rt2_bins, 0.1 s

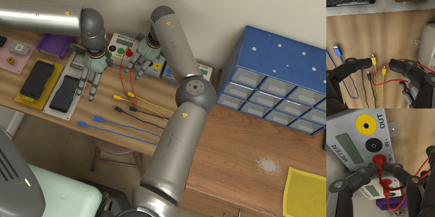R 680 -51 71, 4 26 -96, -98 18 1, 5, tips 0 -14 143, 23 78 145, 0 8 146, -23 77 145. L 545 61 108, -1 0 -100, 99 -14 -1, 24, tips 0 22 129, 23 -103 129, 0 -20 130, -23 -102 129. Base. Camera 77 -232 1126, 38 4 -92, 31 -95 9

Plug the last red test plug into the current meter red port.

0 128 128 127 128 128 128 255 128 130 126 128 128 128 128 129 130 128 128 128 128 128 128 128 128 128 207 128 128 128 128 128 128 128 128 128 128 128 128 128 128 128
